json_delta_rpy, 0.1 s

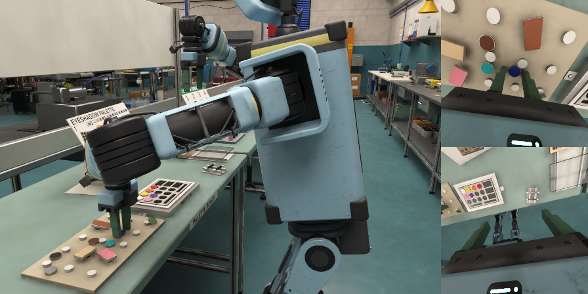R 389 -187 356, 0 0 -100, 0 -100 0, 110. L 408 278 26, 0 0 -100, 1 -100 0, 34. Base. Camera -89 964 467, 30 -92 -26, -95 -31 0

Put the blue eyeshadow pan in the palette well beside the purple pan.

{"left": {"grip": 0.21}}
